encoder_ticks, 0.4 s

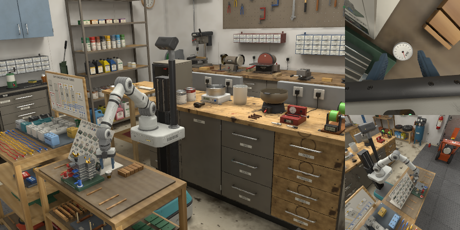R joints -20 47 91 1 44 159, 593 202 88, -2 0 -100, -65 76 1, 56. Torso joints 473. Base. Camera 1620 1737 954, -70 -65 -29, -67 74 -5
1820,2581,3089,2057,2543,3854,56,473,0,0,2048

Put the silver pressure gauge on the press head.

1819,2625,3090,2058,2496,3853,56,473,0,0,2048
